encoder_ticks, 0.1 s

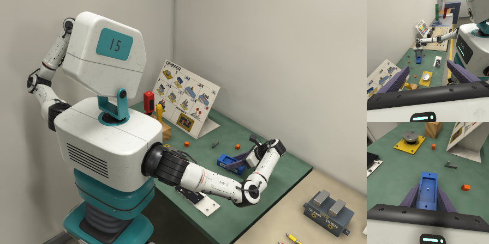R joints 43 41 -27 61 -88 91 -86, 534 -273 26, 3 70 -71, 100 -4 0, 56. L joints 74 67 -22 104 -42 93 -26, 350 206 463, 7 -86 -50, -100 -8 1, 128. Torso joints 404. Base. Camera -569 -616 1068, 71 39 -59, 51 -86 4
2535,2512,1737,2743,1051,3089,1070,56,2894,2807,1794,3234,1576,3101,1754,128,404,0,0,2048

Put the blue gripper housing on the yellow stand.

2537,2523,1741,2776,1059,3096,1100,46,2892,2810,1795,3235,1578,3101,1753,128,404,0,0,2048
